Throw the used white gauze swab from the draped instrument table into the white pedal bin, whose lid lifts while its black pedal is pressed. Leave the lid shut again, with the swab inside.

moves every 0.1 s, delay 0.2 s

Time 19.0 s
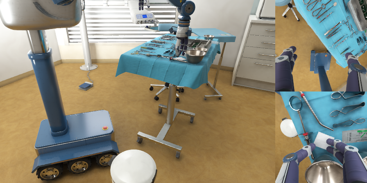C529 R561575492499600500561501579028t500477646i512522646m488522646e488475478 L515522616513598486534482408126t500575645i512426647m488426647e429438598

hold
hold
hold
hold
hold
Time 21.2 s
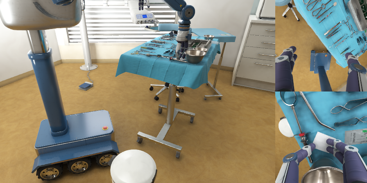C529 R562579492500600500561500579028t500476646i512522646m488521646e489478478 L514522616512598486534482408126t500575645i512426647m488426647e429438598

R488505497
Rm500501501
Rt500505500i500496501m500496501
hold
Rt500505500i500495500m500495500
R487507497t500505500i500494500m500494500
Rt500505500i500494500m500494500
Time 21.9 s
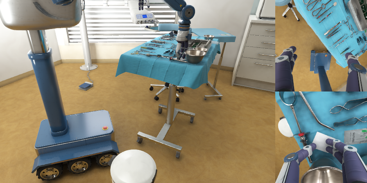C529 R563579492500600500561500579023t500480646i512519647m488519647e489478478 L514522616513598486534482408126t500575645i512426647m488426647e429438598

R487506496t500505500i500495500m500495500
Rt500505500i500494500m500494500
Rt500505500i500494500m500494500
Rt500505500i500495500m500495500
Rt500505500i500494500m500494500
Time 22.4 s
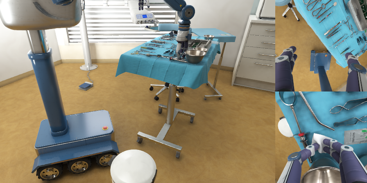C529 R563579492500600500561500579008t500487646i512512647m488512647e489478478 L514522616513598486534482408126t500575645i512426647m488426647e429438598

Rt500505500i500494500m500494500
Rt500505500i500494500
Rt500506500i500494500m500494500
Rt500503499i500497499m500498499
Rt500512494i500490495m500490495
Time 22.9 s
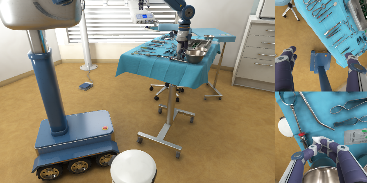C529 R563579492500600500561500579000t500492646i512506647m488506647e489478478 L514522616513598486534482408126t500575645i512426647m488426647e429438598

R488507497t500521488i500483491m500483491
R488506497t500526485i500478489m500478489
Ri500479489
hold
hold
